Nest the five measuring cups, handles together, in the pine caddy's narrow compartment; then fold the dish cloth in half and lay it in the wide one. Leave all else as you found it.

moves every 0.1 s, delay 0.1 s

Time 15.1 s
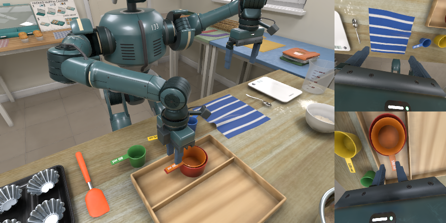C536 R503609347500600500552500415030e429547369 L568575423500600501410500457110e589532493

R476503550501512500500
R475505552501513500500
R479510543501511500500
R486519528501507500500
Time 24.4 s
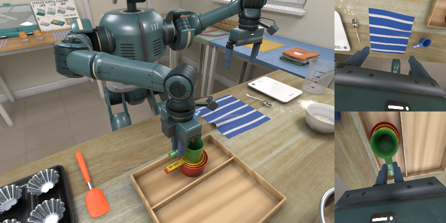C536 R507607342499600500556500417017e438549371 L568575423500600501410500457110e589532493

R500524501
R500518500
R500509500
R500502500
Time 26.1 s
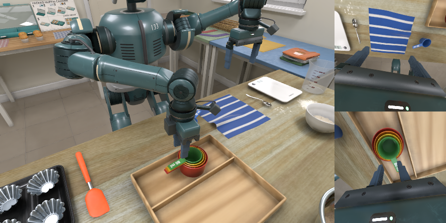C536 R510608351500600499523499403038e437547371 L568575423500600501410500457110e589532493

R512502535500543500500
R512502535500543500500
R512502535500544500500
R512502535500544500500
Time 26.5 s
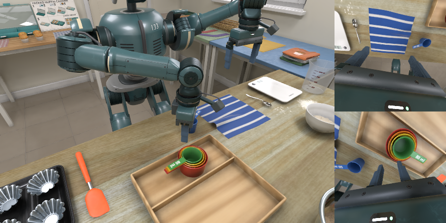C536 R515608367499600500458499409038e441544373 L568575423500600501410500457110e589532493

R512502535500544499500e512489508
R512502534500544499500
R512502535500544500500
R512502535500543500500
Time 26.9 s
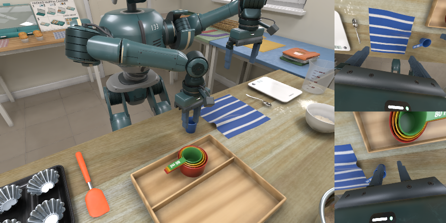C536 R521609382500600500411500454038e447539377 L568575423500600501410500457110e589532493

R512502535500543500500
R512502535500544499500
R512502534500544499500
R511503532500541500500
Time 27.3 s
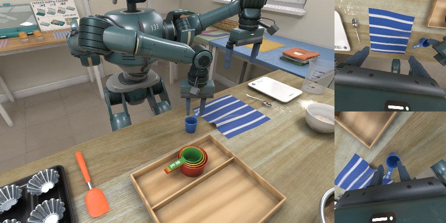C536 R526610398500600500402500519038e454535383 L568575423500600501410500457110e589532493

R509511525500532500500
R506519517500522500500
R503522508500511500500
R501518502
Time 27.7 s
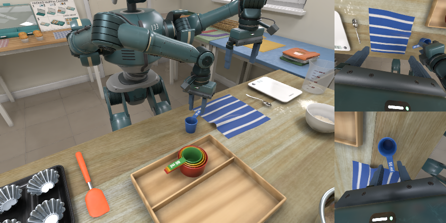C536 R528617406499600500414500552038e460536387 L568575423500600501410500457110e589532493

R500511500
R500506500
R500502500
hold
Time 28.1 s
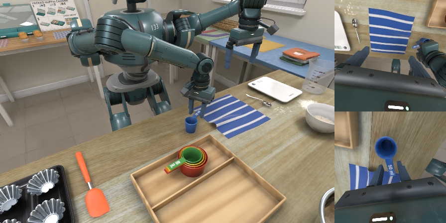C536 R528621406499600500414500552038e461538387 L568575423500600501410500457110e589532493

hold
hold
R500500499500500500462
hold
R500500500
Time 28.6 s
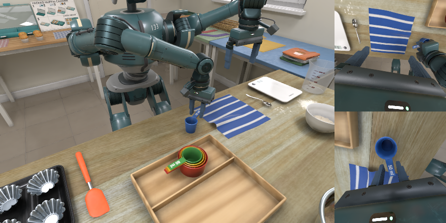C536 R528621406500600500414500551023e461538387 L568575423500600501410500457110e589532493

hold
hold
hold
R500499500
R500491500
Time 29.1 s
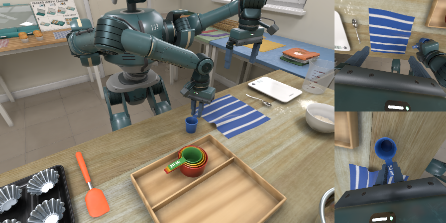C536 R528621406500600500414500552017e461538387 L568575423500600501410500457110e589532493

R500480499500499500500
R498466493500492500500
R495458486501483500500
R492468476501471500500
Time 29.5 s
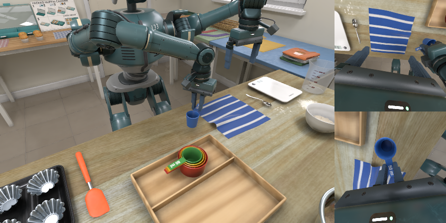C536 R527607403500600500408500540017e456533386 L568575423500600501410500457110e589532493

R489484468500460501500
R487494463500454501500
R488498463500453500500
R488499463500454500500
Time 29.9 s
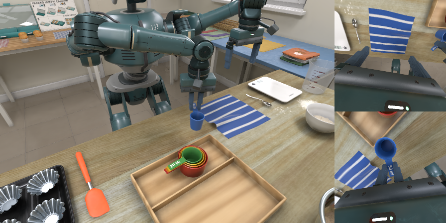C536 R522602388500600500403500476017e448536379 L568575423500600501410500457110e589532493

R488499463500454501500
R487499463500453501500
R487499464500453500500
R488498464500453500500e488506493
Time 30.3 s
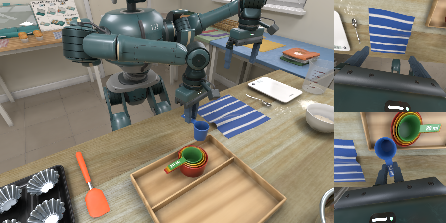C536 R517602371500600500442500418017e442541374 L568575423500600501410500457110e589532493

R488498463500454500500e491504495
R488499463500454500500
R488499463500454501500
R488498465500455501500
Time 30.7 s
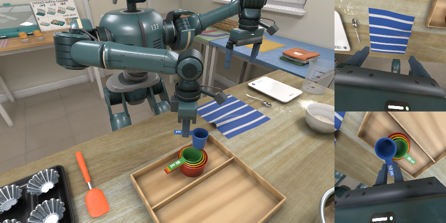C536 R512601355499600500508500400017e438544372 L568575423500600501410500457110e589532493

R490498468500459500500
R492499476500469500500
R495499485500480500500
R498499493499490500500
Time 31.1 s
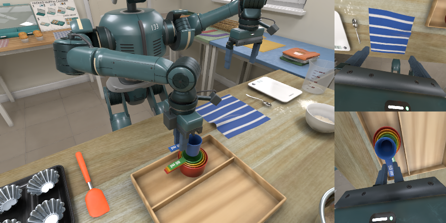C536 R508601344500600500553500415017e438546372 L568575423500600501410500457110e589532493

hold
hold
R501508500
R502516500
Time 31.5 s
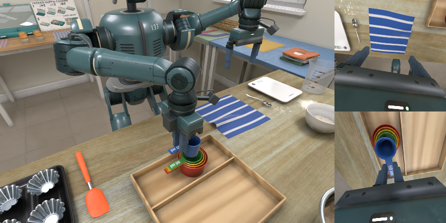C536 R508602343500600499555499417017e438547372 L568575423500600501410500457110e589532493

R503523501501499500500
R502526501
R500524500
R500518500
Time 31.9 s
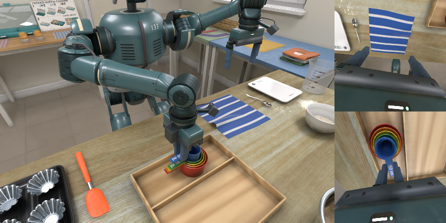C536 R509612343499600500556500417017e439552371 L568575423500600501410500457110e589532493

R500510500
hold
hold
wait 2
R500499500500500500512
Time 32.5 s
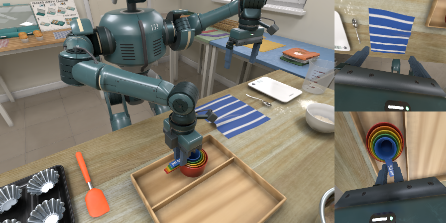C536 R509615343500600500556500417017e439553371 L568575423500600501410500457110e589532493

hold
R500500500
hold
L500501501500497500460
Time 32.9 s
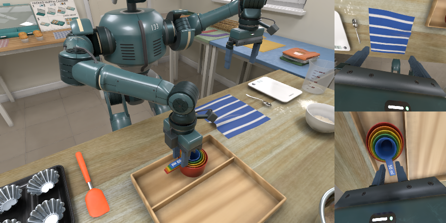C536 R509615343500600500556500417029e439553371 L568575423500600501410500457110e589532493

L500502501500491500460
L500504503500481500460
L500506505500471500460
L500508506500463500460e500501507
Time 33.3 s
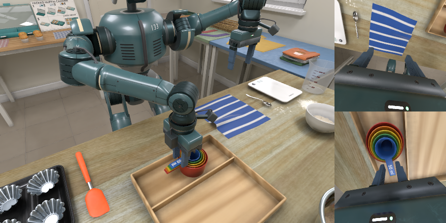C536 R509615343500600500556500417029e439553371 L568577424500600501425500434079e589533495

L499509506500459500461e500500507
L499509506500457500500e500501507
L500509507500456500500e501503508
L500509507500456500500e501504508
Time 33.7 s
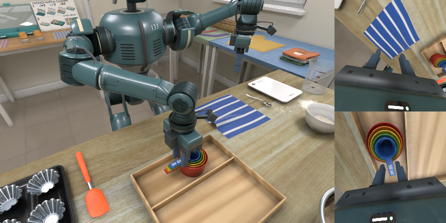C536 R509615343500600500556500417029e439553371 L568581427500600501480501402043e589534498

L499510507500456500500e501504507
L499509507500456500500e503510506
L500509507500456500500
R500496500 L500510507500456500500
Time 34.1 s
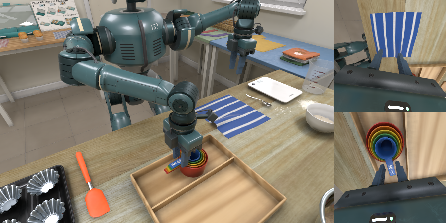C536 R509615343500600500556500417029e439553371 L568585430500600501545501411040e590537501

R500487500 L499509506500456500500
R503480509500500500511 L499509507500456500500
R507476524 L500510507500456500500
R511481540 L500509507500456500500
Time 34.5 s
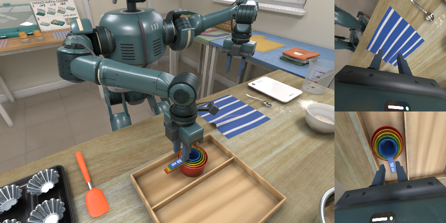C536 R510607348500600500556500417038e438549371 L567590433500600501591500459040e591540504

R514491552500501500500 L499509507500456500500
R516499558 L499509507500456500500
R517501559 L500509506500456500500
R517502560500501500500e517492509 L500509506499456500500
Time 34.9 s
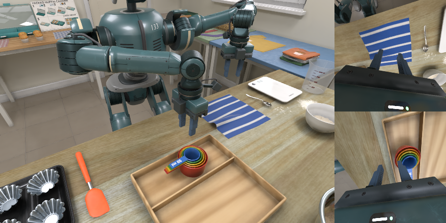C536 R517605373500600499556500417040e441545373 L567594436500600501597500525040e591544506

R517501560 L499510507499456500500
R516501560 L499510507500456501500e501513506
R516501559 L499509506500456501500
R517501557501501499500 L500509507500456500500
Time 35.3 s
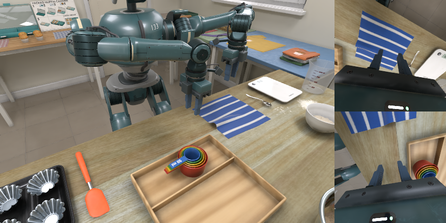C536 R524605400499600499555500416040e452543379 L567598439500600500560500580040e591549509

R516500555 L500509507500456500500
R513500546 L499509507500456500500
R508501531 L499509507500456500500
R505500516 L499509506500458501500
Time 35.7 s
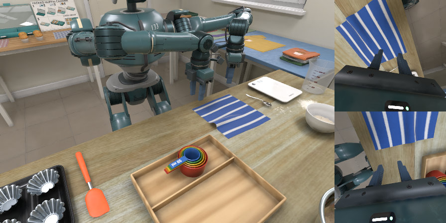C536 R529606419500600500554500416040e462542386 L566602442500600500497500600040e591553513

R502500506 L500509505500460501500
L500507505500467500500
L500504503500477500500
L500503502500487500500
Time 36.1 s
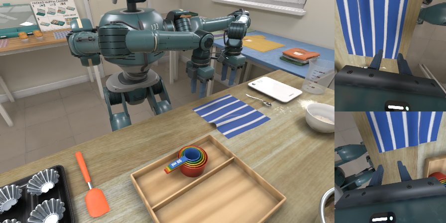C536 R530606421500600500554500416040e462542387 L566605444500600500450500587040e591555515

hold
hold
hold
B502502500
B511508500
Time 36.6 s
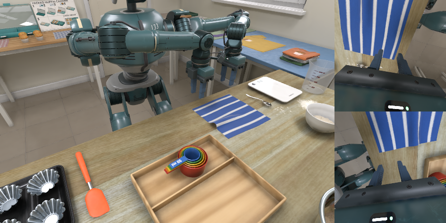C536 R530606421500600500554500416040e463542387 L566606445500600500446500584040e591556515

B522517500
B530524500
B533527500
B531524500
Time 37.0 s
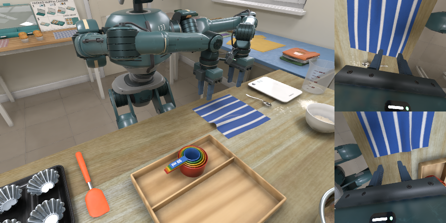C536 R541606415500600500554500416040e476542380 L578606439500600500446500584040e604556508

B524518500
L499499500 B513510500
hold
hold
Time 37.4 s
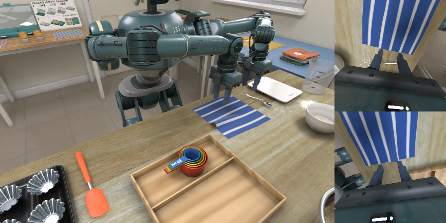C536 R552606410500600500554500416040e484542376 L588606433500600500447500585040e612556504

hold
hold
hold
hold
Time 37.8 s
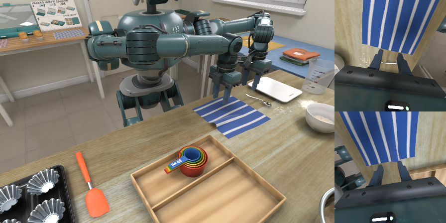C536 R551606410500600500554500416040e484542376 L588605434500600500447500585040e612556504

R500507500 L500507500
R500516501 L500517500
R499528502 L501530499
R499537501 L501539499
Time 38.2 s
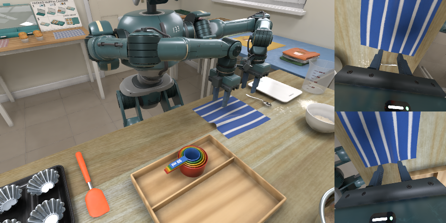C536 R551613411500600500554500416040e484545376 L588613434500600500447500584040e612557504

R500539501 L500540499500499501500
R500535501 L500535500
R499528501 L500528500
R499521500 L500521500
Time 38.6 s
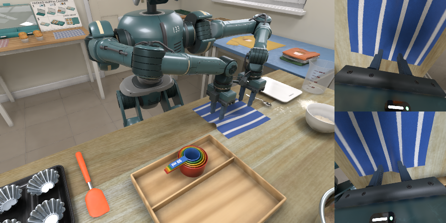C536 R551628411500600500554500416040e486553376 L588629433500600500446500584040e612558502

R500515500 L500514500e501505498
R500509500 L500509500
R500504500
L500502500
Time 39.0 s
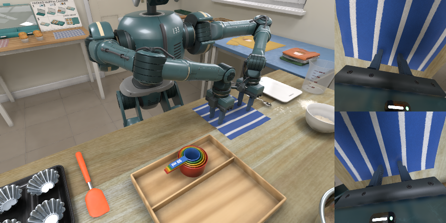C536 R551632411500600500554500416040e487556376 L588633434500600500446500584040e613559502

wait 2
R500503500500500501490 L500502500500500500490
R500503500500500501490 L500502500500500500490
R500503500500500500490 L500502500500500500490
R499502500500500500490 L500502500500500500490
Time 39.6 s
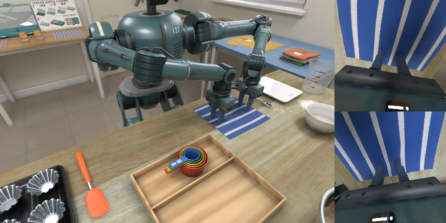C536 R551632411500600500554500416030e487556376 L588633434500600500446500584029e613559501

R499502499500500500490 L500502500500500500490
R500502499500500500490 L500503500499500500490
R500503500500500501491 L501503500499500500490
R500503500500500501495 L501502500500500500494
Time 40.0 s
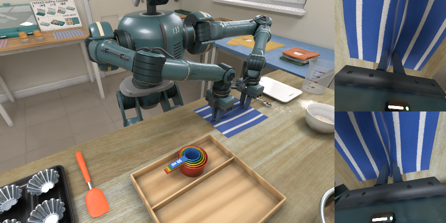C536 R551632411500600500554500416008e487556376 L588633433500600500446500584009e613559502

hold
R500502499
hold
L501503500
hold
R500503499
L501502500
hold
hold
R500502499 L501503500
hold
hold
R500503499
L501502500
hold
hold
R500502499 L500503500
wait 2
R500503499
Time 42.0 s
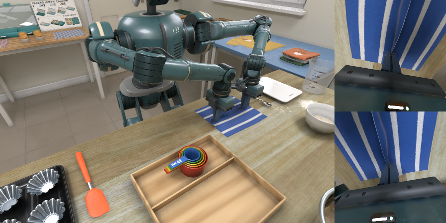C536 R551632411500600501554500416003e487556376 L588633433500600500446500584003e613559501

L501502500
hold
R500502499
L500503500
hold
R500503499
hold
L501502500
hold
L501503500
R500502499
hold
hold
R500503499 L501502500
hold
hold
L500503500
R500502499
hold
R500503499
L501502500
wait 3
R500493499 L500494500
R500482499 L500483500
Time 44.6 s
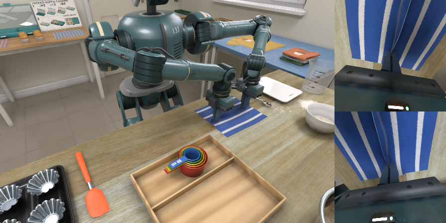C536 R551631411500600501554501416002e487556376 L588633434500600500446500584003e613559502

R500467500 L500467500
R500456500 L500455501
R501450500 L500451501
R501450500 L501451500
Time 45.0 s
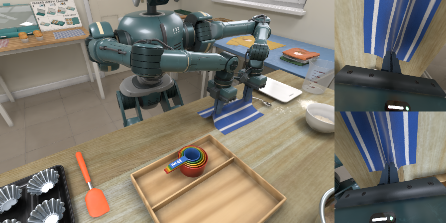C536 R551616411500600500554500416002e485546376 L588617434500600499446501584003e612558505

R500450500 L501450499
R500451498499500500500 L499450498
R498453490499500499500 L497452491500500499500e503478485
R496457480498500498500 L496457480499500498500
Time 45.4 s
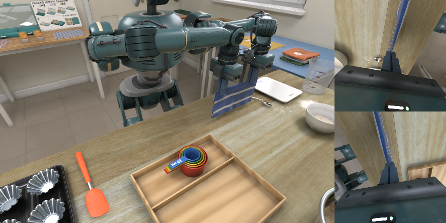C536 R551593410500600499554499416002e482536377 L588594433500600499446501584003e612552501

R492468463496500498500 L492468463497500497500
R488480448495500497500 L488481449495500497500
R486492439494500496500 L485492441494500496500
R485500437493500496500 L484500438493500496500e492474449
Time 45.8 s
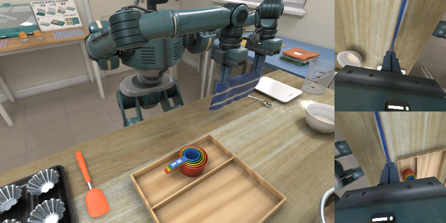C536 R547581395504600495554493416002e474531373 L585582418504600495446506584003e613542487

R485504437493500496500 L485503436492500496500
R485504437493500496500 L485503436492500496500
R486503437493500496500 L485504436492500496500
R486503437493500496500 L485504436492500496500
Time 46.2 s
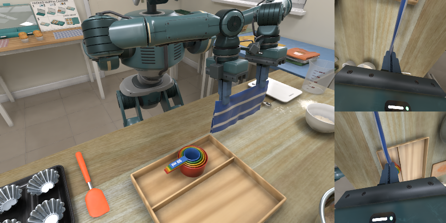C536 R540582363511598483553480418002e458534364 L577583387511598484447520583003e606532458

R485503437493500496500 L485503437492500496500
R485503436493500495500 L485503436492500495500
R486502437492500495500 L486503436492500495500
R486502437492500496500 L486503436492500496500
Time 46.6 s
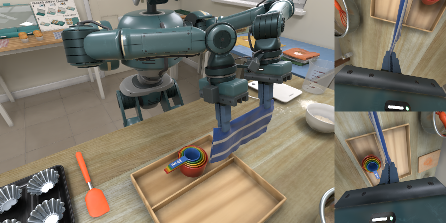C536 R534583335518595473551468420002e449538360 L570584359518595474449532580003e594531436

R486502437493500496500 L486502436492500496500
R486502437493500496500 L486502436492500495500
R486502439493500496500 L486502438492500495500
R487501445493500496500 L487502443493500496500
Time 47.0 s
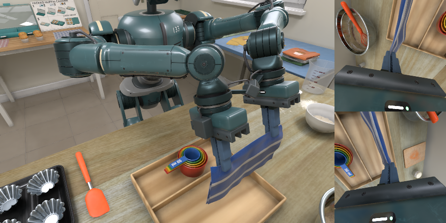C536 R528584307523590463549457424002e447543358 L564585331523590464451543576003e576536418

R491500459495500497500 L491501458494500497500
R495500475497500498500 L495501474496500497500
R500499489 L500500487
R501499497499500499500
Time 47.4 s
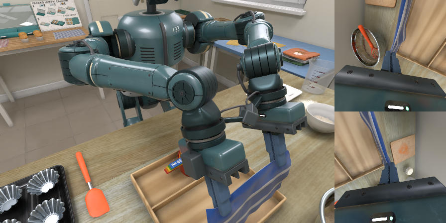C536 R524585291527587458547450427002e449546358 L560586315527587459452549573003e562541410

hold
R500500501499500500500
hold
hold
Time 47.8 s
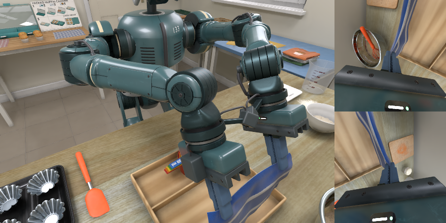C536 R524585291527586457547449428002e448546358 L560586314527587459453550573003e562541410

hold
hold
hold
hold
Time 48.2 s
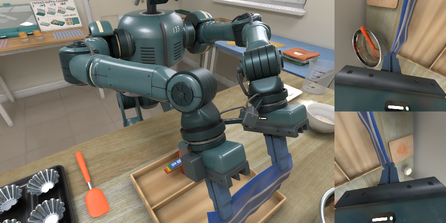C536 R524585291527586457547449428002e448546358 L560586314527587459453550573003e562541410

hold
hold
hold
hold
